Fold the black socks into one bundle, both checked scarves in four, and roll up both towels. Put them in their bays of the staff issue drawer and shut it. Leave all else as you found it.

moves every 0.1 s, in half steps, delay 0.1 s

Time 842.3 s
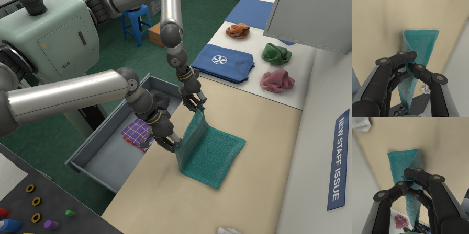C553 R494658335539591485421542545001t500496642i523497642m500515649r477498642e407570306 L518657379534591476581458459001t500504642i523502642m500485648r477496644e490569467

R470532516507500512500t500517490 L470532516507500512500
R470530516507500512500 L472530515506502511500m500520492
R470532516506500511500 L470530516506502511500
R470530516506498511500 L470530516506500511500
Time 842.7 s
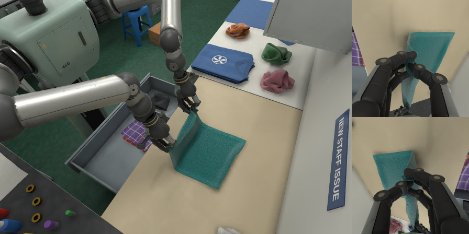C553 R488666338531594489418532547001t500497642i523497642m500515649r477498642e408572306 L512665382526594480584468457001t500504642i523502642m500485648r477497644e491572466

R472528515506498511500 L470528516506500511500
R472528515507500512500t500517490 L470526516507500512500
R472526515507500512500 L472524515507500512500
R474522514506500511500 L474522514506500511500
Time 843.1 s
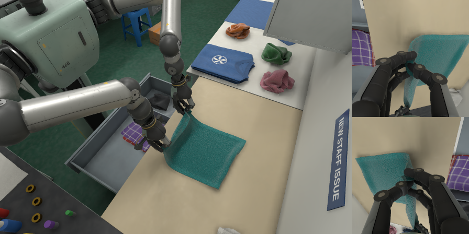C553 R482672342523597494415523547000t500497642i523497642m500515649r477498642e409576305 L505671385518597485587477455001t500504642i523502642m500485648r477497644e492575466

R472520515506498511500i500498499 L474520514506502511500
R472518515506498511500 L472520515507502512500
R472518515507500512500 L472518515507500512500e501506493
R472518515507500512500 L471516513507500512500
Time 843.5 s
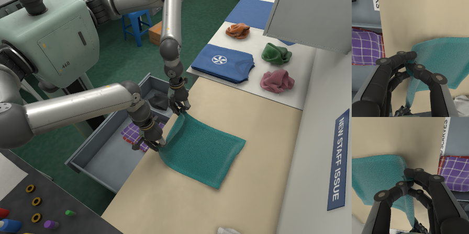C553 R476677345515599498413514547000t500497642i523497642m500515649r477498642e409579305 L500676389509599489588487454001t500503642i523502642m500485648r477497644e492578466

R470518516507500512500 L469516514507500512500
R470516516507500512500e503504501 L470516516507500512500
R470514516507498512500 L471516518507500512500
R474514514507498512500 L473514517507502512500
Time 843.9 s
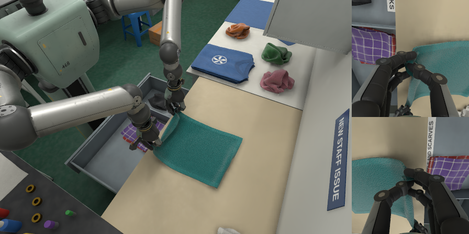C553 R469681348505600503412503548000t500497642i523497642m500515649r477497642e410581305 L493680392500600494588497453001t500503642i523502642m500485649r477497644e492580465

R475514513507500512500 L475512513507502512500
R478512510507500512500r500498499 L478512510506500511500
R481510508507500512500 L480510509507500512500
R486508508507498512500 L486508508507500512500
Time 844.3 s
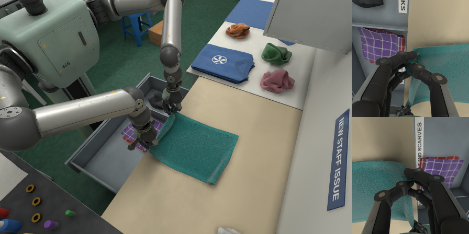C553 R465684351496600508412493547000t500497642i523497642m500515649r477497642e411583305 L488683394491600499588507453001t500503642i523502642m500485649r477497644e493582464

R491508505507498512500 L493506504507500512500
R498506501508500516500 L498504501508500516500
R502506499508500519500 L504504498511500517500
R505504497509498520500i500498499 L505504497512502518500e491492448
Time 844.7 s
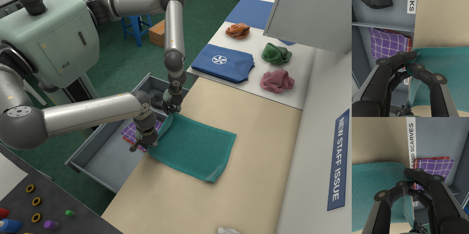C553 R463686352485598514413480546000t500498642i523497642m500516649r477497642e413585308 L487685395480598505586520453001t500503642i523502642m500484649r477497644e493584460

R505504497509498520500e536498542 L505502497512502518500
R505504497509500520500 L509500495513500516500
R507504496508500519500e538502550 L507502496513500516500
R506506494506500515500t500516490m500477491 L507504496508500514500
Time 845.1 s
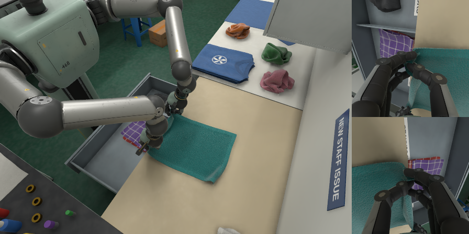C553 R465687351470593520417464543000t500498642i523497642m500516649r477497642e420585316 L489686394468594514582535455000t500502642i523503642m500484649r477497645e490584449

R506506494504500512500 L507506496507500512500e484510449
R505510497506500511500 L507508496506500511500e481510447
R505510497506500511500 L508508494506500511500e479514443
R506512494506500511500e531520558 L509512495506500511500e473520442
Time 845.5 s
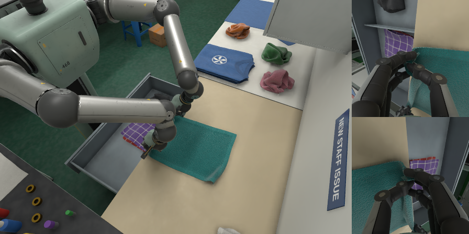C553 R467689350462589524421455541000t500498642i523497642m500516649r477497642e426588324 L491687393459589519578545457000t500502641i523503642m500484649r477497645e487586439

R509510495505500509500i500498499e529514559 L509510495505500509500e473520444
hold
hold
hold
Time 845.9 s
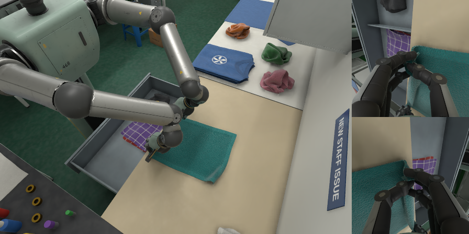C553 R469690349457586526423450540000t500498642i523497642m500516649r477497642e431590333 L492689392454586522575551458000t500502641i523503642m500484649r477497645e483588430

L496498502
hold
R500500500 L500502500
R502502499 L502504499499500498500
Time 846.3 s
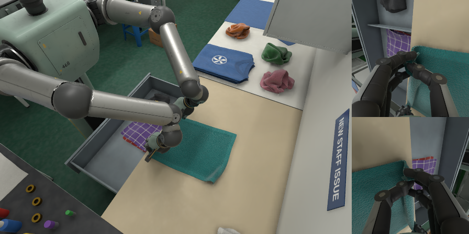C553 R469690349457587526423450540000t500498642i523497642m500516649r477497642e431590333 L492689392454586522576550458000t500502641i523503642m500484649r477497645e483588430

R502502499 L502504499
R499502498499500498500 L501502502
R499504498 L500504500
R501504497 L502504499499500498500
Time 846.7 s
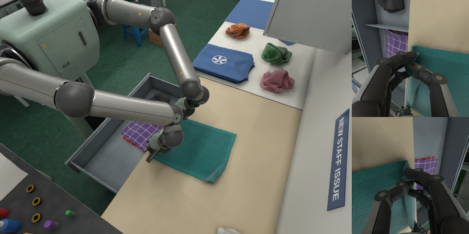C553 R470691348458587526423451540000t500498642i523497642m500516649r477497642e431591334 L494690392455587521576550458000t500502641i523503642m500484649r477497645e483589429

R502502499 L502504499
R502502499499500498500 L504502500499500498500
R502502499498500496500 L502502499499500498500
R501502497498500496500 L502502499498500496500
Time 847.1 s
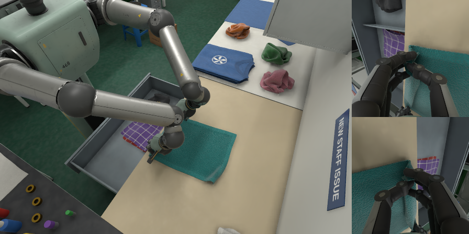C553 R471692348459588525422452540000t500498642i523497642m500516649r477497642e432592335 L495691391456587521576549458000t500502641i523503642m500484649r477497645e482590428

R501502497498500496500 L502502499498500496500
R502502499498500496500 L503502501498500496500
R502502499498500496500 L502502499498500496500
R501504497498500496500 L504502498498500496500
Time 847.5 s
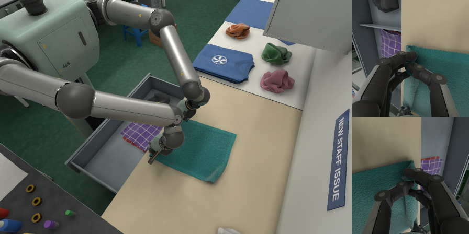C553 R472693347461589524421454541000t500498642i523497642m500516649r477497642e431592334 L496692390458589520577546457000t500502641i523503642m500484649r477497645e482590429

R503504496498500496500 L504504498498500496500
R503502496498500496500 L504502498498500496500
R504502498498500496500 L502502499498498496500
R504502498498500496500 L502502499498498496500
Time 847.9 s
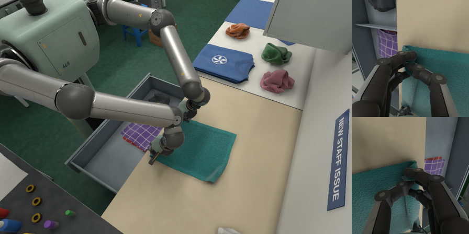C553 R474694346463590523420457541000t500498642i523497642m500516649r477497642e431592333 L497693389460590518579544456000t500502641i523503642m500484649r477497645e483591429

hold
hold
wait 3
L497498504
hold
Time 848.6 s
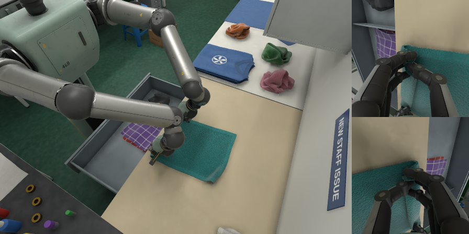C553 R474694346464591522419458541000t500498642i523497642m500516649r477497642e431592333 L498694389461590518579543457000t500502641i523503642m500484649r477497645e483591430

hold
R497500499 L498500501
R497502499 L498502501501500497500
R498502501499500498500
R500502500 L497500504499500498500
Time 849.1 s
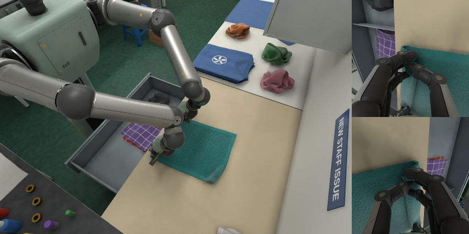C553 R475695346464591523419458541000t500498642i523497642m500516649r477497642e431593334 L498694389461591518580542457000t500502641i523503642m500484649r477497645e483591430

R499502498499502498500 L497500504
R500502500 L496502502499500498500
R497500499499500498500
hold
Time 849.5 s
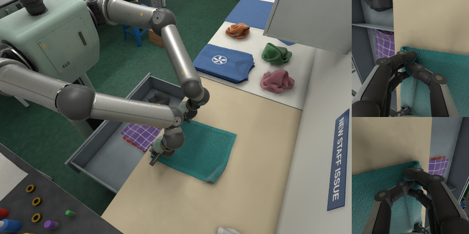C553 R475695345465591522419459542000t500498642i523497642m500516649r477497642e431593333 L498694389462591517580541457000t500502641i523503642m500484649r477497645e484591431

hold
hold
R497502499500500504500t500511494i500501501m500480493r500500501 L501498502502500504500t500489494i500499500m500518493r500505498
R501502497503500505500t500509495i500502501m500481493r500502501 L502498499503500505500t500492496i500498501m500517494r500504499
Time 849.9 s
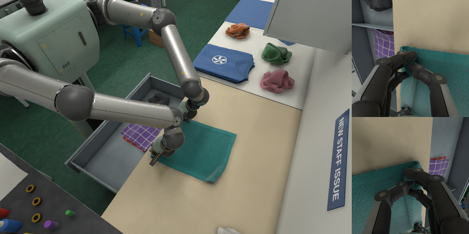C553 R475695345465591522419459542000t500498642i523497642m500516649r477497642e431593333 L498695389463591517580541456000t500502641i523503642m500484649r477497645e484591431

R502500499500500500500t500505497i500504502m500484494r500504502 L502500499500500500500t500496498i500495502m500514495r500501499
R500498500497500495500t500498501i500507503m500488496r500507503 L500498500497500495500t500503501i500492503m500510496r500497500
R500496500496500493500t500490502i500513503m500495497r500512503 L501496502496500493500t500510503i500488504m500505498r500493502
R500496500496500493500t500492503i500509503m500492497r500508503 L500498500496500493500t500509503i500491503m500506497
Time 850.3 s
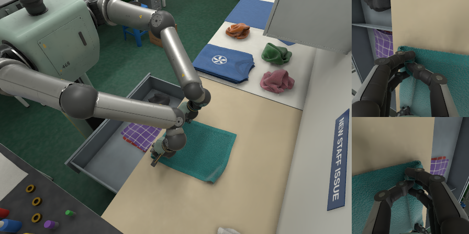C553 R476695345465591522419459542001t500497642i523500644m500516649r477501644e432594335 L499695389462591517580542456001t500503642i523499644m500484649r477495645e483592429

R502498499497500495500t500489503i500511502m500496497r500510503 L500498500497500495500t500511503i500492502m500503498r500493502
R501498497497500495500i500504501m500496498r500506502 L500498500497500495500i500497501m500503498r500497500
R502498499497500495500t500490501i500505500m500500498r500506500 L502498499497500495500t500507501i500496500m500499499r500497500
R500498500497500495500t500493501i500501500m500499499r500502500 L502498499497500495500t500502500i500498500
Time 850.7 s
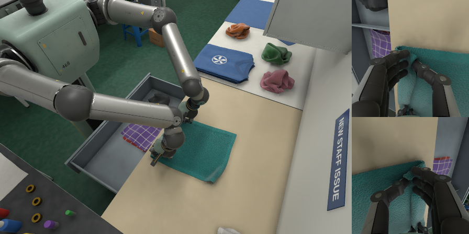C553 R477695344469593520417463543005t500488645i523511647m500511647r477511647e430592332 L500695389466593515581537455007t500514645i523489647m500489646r477488647e485590433

R499500498495500491500t500491501i500503500m500504500r500503500 L500498500495500491500t500501500i500497500m500496501r500497500
R501498497493500488500t500493501i500502500r500502500 L500498500493500488500r500498500
R501498497492502486500t500492501i500503500m500506501r500503500 L502498499493500488500t500502500i500497500m500496501r500497500
R502498499493502488500 L502498499493500488500t500501500i500498500m500498500r500499500
